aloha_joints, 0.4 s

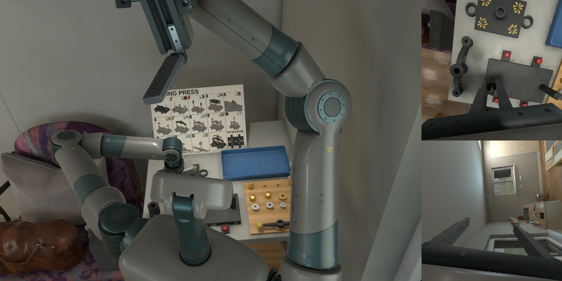R joints 144 -9 -47 63 51 86 53, -2 -6 1904, -93 -35 8, 1 -25 -97, 128. L joints 85 69 -100 128 -100 80 -68, 451 360 953, 0 0 -100, 78 -62 0, 22. Torso joints 782. Base. Camera -316 -307 2119, 63 41 -66, 49 -87 -7
[1.492, 1.201, -1.739, 2.230, -1.749, 1.397, -1.195, 0.18, 2.505, -0.150, -0.820, 1.103, 0.885, 1.508, 0.930, 1.00, 0.782, 0.000, 0.000, 0.000]

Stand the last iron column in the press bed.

[1.478, 1.190, -1.784, 2.213, -1.786, 1.352, -1.192, 0.00, 2.503, -0.148, -0.820, 1.109, 0.885, 1.506, 0.926, 1.00, 0.783, 0.000, 0.000, 0.000]
